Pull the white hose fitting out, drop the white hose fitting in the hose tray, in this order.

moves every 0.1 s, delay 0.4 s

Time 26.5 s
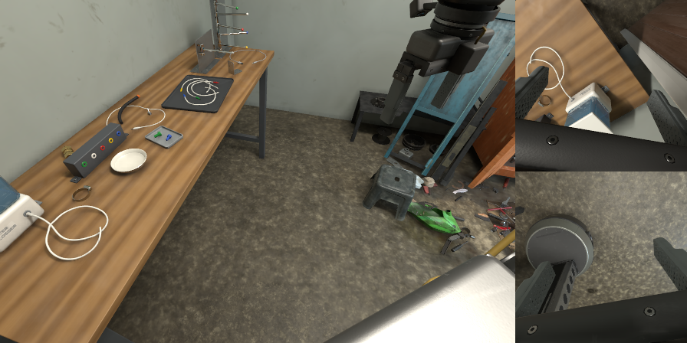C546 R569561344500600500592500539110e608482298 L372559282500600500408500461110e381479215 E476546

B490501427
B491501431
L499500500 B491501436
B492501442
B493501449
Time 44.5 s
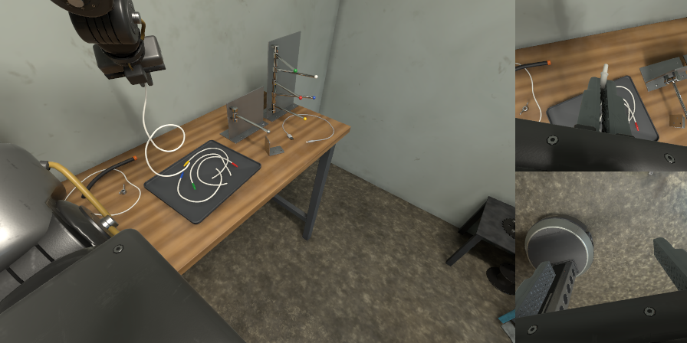C543 R633562218500600500576500435110e608483160 L436561392484573566595494530004e399489317 E540543

hold
hold
hold
hold
hold
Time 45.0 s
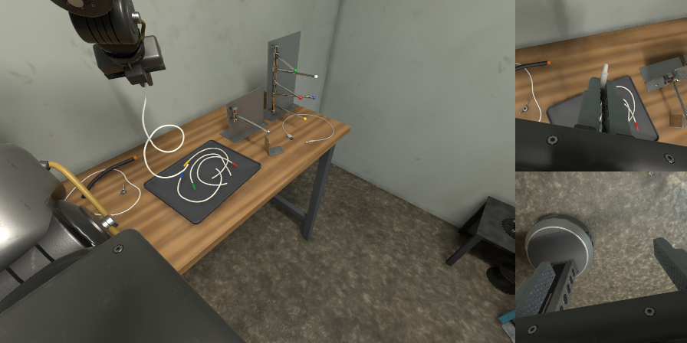C543 R633562218500600500576500435110e607483160 L436561392484573566595494530004e399489317 E540543

hold
hold
hold
hold
hold
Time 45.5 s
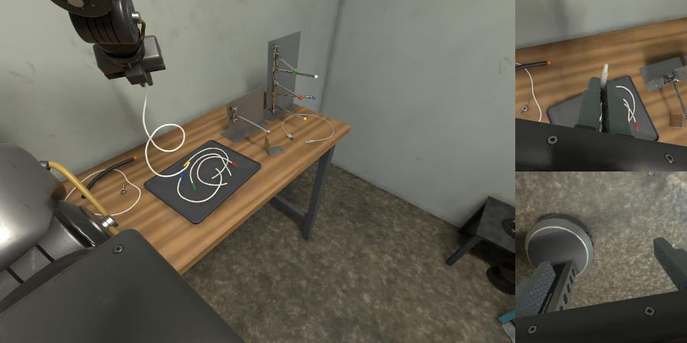C543 R633562218500600500576500435110e607483160 L436561392484573566595494530004e399489317 E540543

hold
hold
hold
hold
hold
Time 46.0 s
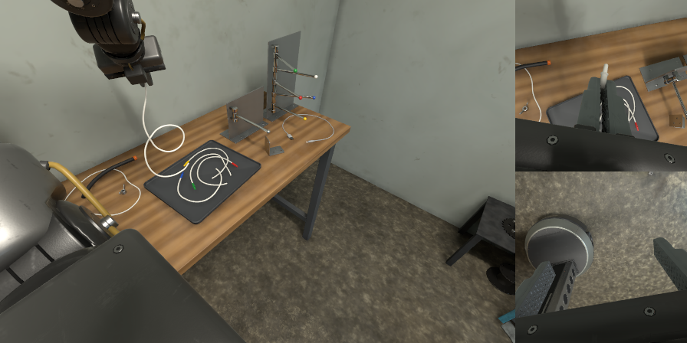C543 R633562218500600500576500435110e607483160 L436561392484573566595494530004e399489317 E540543

hold
hold
hold
hold
L505500502499503500500
L512501504497507501500
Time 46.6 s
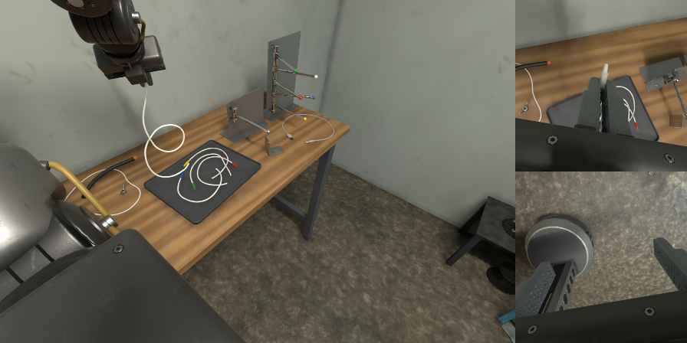C543 R633562218500600500576500435110e607483160 L436561392484573566595494530004e399489317 E540543

L520502506496511501500
L527502508494514501500
L530502509493517501500
L531503509493518502500
L531512509494518501500
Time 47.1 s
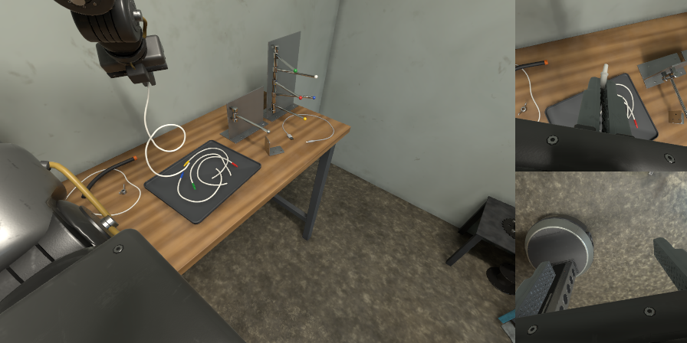C543 R633562218500600500576500435110e607483160 L439561393486574565596495526004e400489318 E540543

L529523508494516501500
L520536505496511501500
L510546503498506500500
L503551501
L500551500
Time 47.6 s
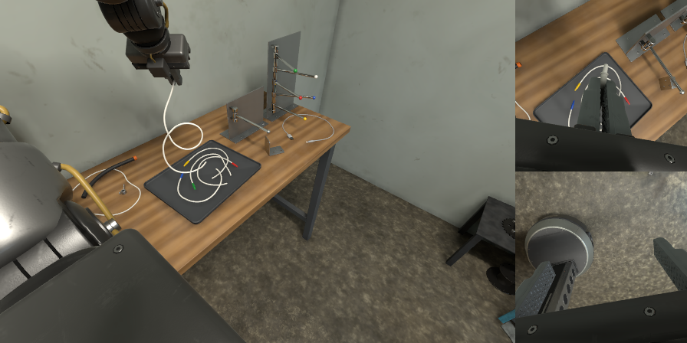C543 R633562218500600500576500435110e607483160 L456565398504582557600500494004e404493327 E540543

L500550499500500500500
L500549499
L500550499
L500551499
L500548500
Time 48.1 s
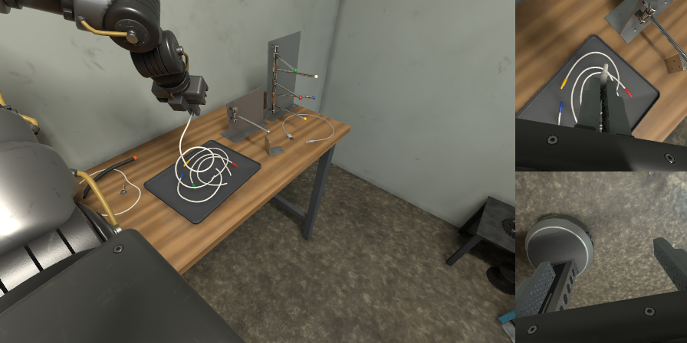C543 R633562218500600500576500435110e608483160 L460590399508584554599500486004e405505340 E540543

L500545500
L500538499
L500529499
L500522500
L500517500
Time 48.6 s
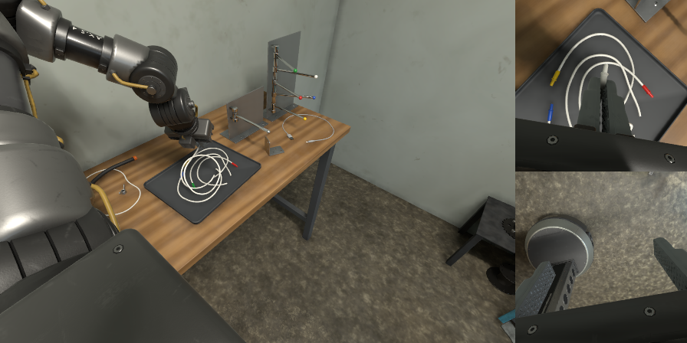C543 R633562218500600500576500435110e607483160 L460614398507584554599500486004e407518349 E540543

L500510500
L500504500
hold
L500499499
L500499499500500500522
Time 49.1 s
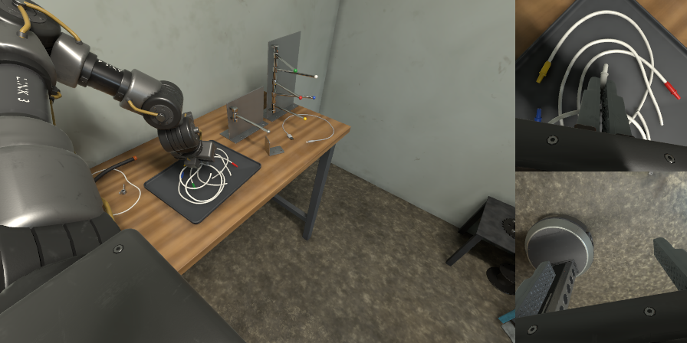C543 R633562218500600500576500435110e607483160 L460629398508584554599500486004e409527354 E540543

hold
hold
hold
L500499500500500500504
L500494499
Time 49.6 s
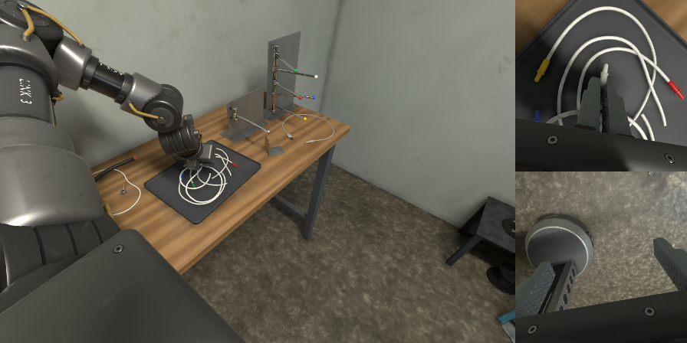C543 R633562218500600500576500435110e607483160 L460630398508584554599500486014e409528354 E540543

L500486496500500500510
L499474493
L499463490500500500512
L499455488
L498451487500500500509
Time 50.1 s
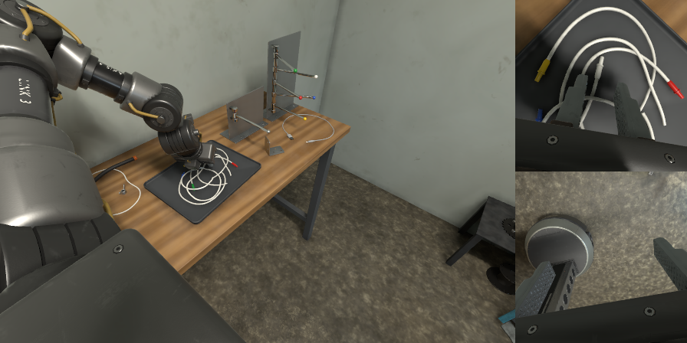C543 R633562218500600500576500435110e607483160 L460629398508584554599500486030e408528354 E540543

L498451487
L498455488500500501504e499464476
L498464490
L499475493
L500486497
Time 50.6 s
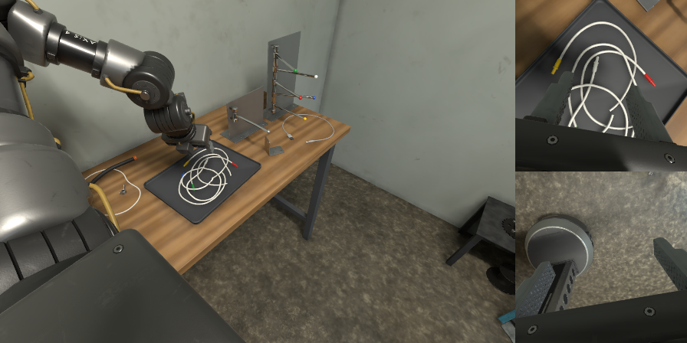C543 R633562218500600500576500435110e607483160 L459607392509584554599499486062e403512343 E540543

hold
hold
L500500500
hold
hold
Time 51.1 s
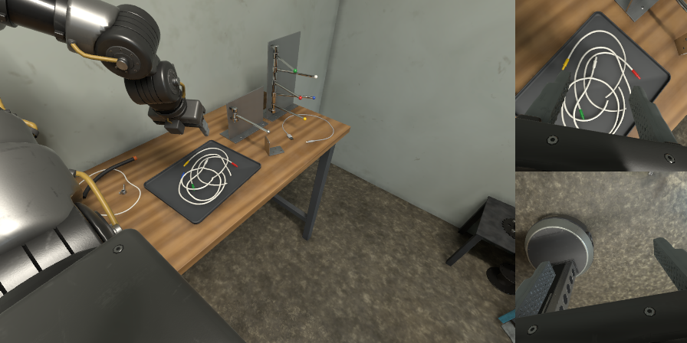C543 R633562218500600500576500435110e607483160 L458593389508584554599500486066e402503336 E540543

hold
hold
hold
hold
hold
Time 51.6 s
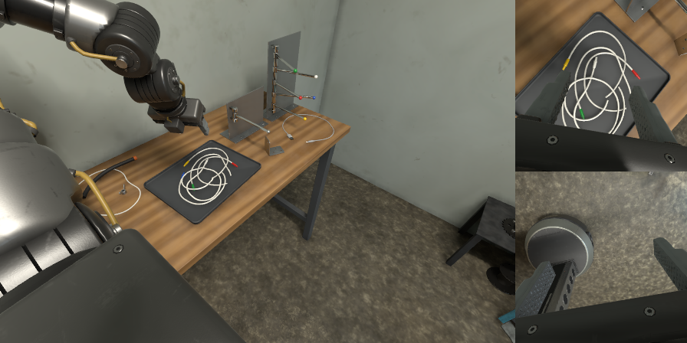C543 R633562218500600500576500435110e607483160 L458593388508584554599500486066e403503336 E540543

hold
hold
hold
hold
hold
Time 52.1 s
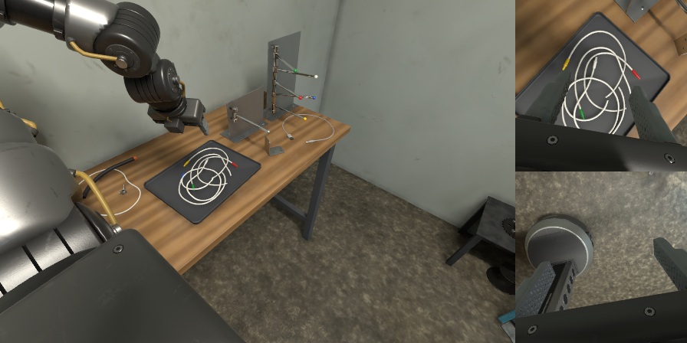C543 R633562218500600500576500435110e607483160 L458593388508584554599500486066e403503336 E540543

done
